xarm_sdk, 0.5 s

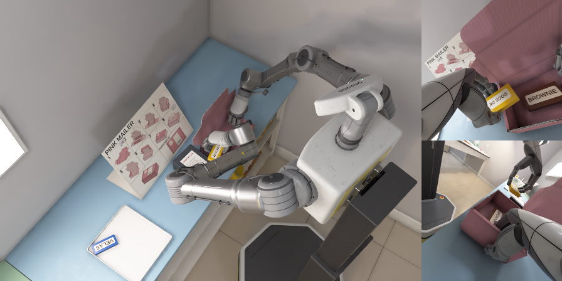R 600 -155 805, -2 7 -100, -30 95 7, 5, tips 16 37 134, 25 58 135, 7 57 135, -11 56 132. L 523 54 906, 0 0 -100, -91 -41 0, 39, tips 14 -22 134, 25 -77 135, 6 -78 135, -12 -77 132. Base. Camera -158 733 2527, 38 -36 -85, -68 -74 1
right.set_servo_cartesian([600.3, -155.2, 805.2, 175.8, 0.1, -162.2])
right.set_gripper_position(37)
right.move_thumb(16.3, 37.0, 134.1)
right.move_index(25.3, 58.2, 134.7)
right.move_middle(7.3, 57.2, 135.2)
right.move_ring(-11.3, 55.6, 131.8)
left.set_servo_cartesian([523.1, 54.1, 906.2, 179.9, 0.3, -65.6])
left.set_gripper_position(324)
left.move_thumb(13.8, -21.8, 134.0)
left.move_index(24.9, -77.3, 135.3)
left.move_middle(6.5, -77.6, 135.1)
left.move_ring(-11.7, -77.4, 131.5)
base.move(0.0, 0.0, 0.0)

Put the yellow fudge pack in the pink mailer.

right.set_servo_cartesian([600.1, -155.6, 805.3, 175.7, 0.0, -162.2])
right.set_gripper_position(0)
right.move_thumb(10.3, 56.0, 127.1)
right.move_index(22.8, 47.5, 130.6)
right.move_middle(6.2, 53.4, 133.8)
right.move_ring(-11.4, 52.5, 130.7)
left.set_servo_cartesian([554.9, -52.8, 894.9, 180.1, 0.0, -77.5])
left.set_gripper_position(202)
left.move_thumb(13.8, -47.8, 127.0)
left.move_index(23.6, -62.9, 131.9)
left.move_middle(6.4, -69.7, 133.0)
left.move_ring(-11.6, -72.7, 130.5)
base.move(0.0, 0.1, 0.0)
